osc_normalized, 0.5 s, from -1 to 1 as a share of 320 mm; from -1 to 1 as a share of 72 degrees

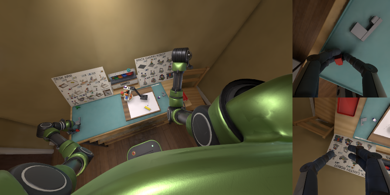R 558 -452 364, 34 -19 -92, -24 93 -28, 34, tips 0 -26 145, 12 25 147, -12 25 146. L 467 483 22, 0 0 -100, 49 -87 0, 12, tips 0 14 144, 12 -10 143, -12 -20 147. Base. Camera 97 -22 890, 47 -16 -87, -33 -94 0

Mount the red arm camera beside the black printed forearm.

[0.000, 0.000, 0.000, 0.000, 0.000, 0.000, 0.47, 0.000, 0.000, 0.000, 0.000, 0.000, 0.000, 0.000, 0.000, 0.000, 0.006, -0.023, 0.070, 0.009, -0.016, -0.014, 1.00, 0.000, 0.000, 0.000, 0.000, 0.000, 0.000, 0.000, 0.004, -0.003, 0.000, 0.000, 0.000]
